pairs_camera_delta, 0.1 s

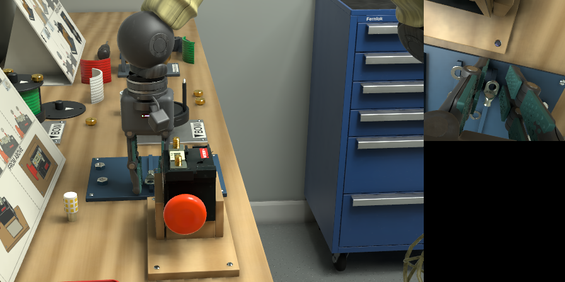R -102 60 1162, -1 93 37, -100 0 -3, 27. Camera 525, 0 -93 -38

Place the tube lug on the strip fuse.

position x=+0 y=+1 z=-1 grip=-27
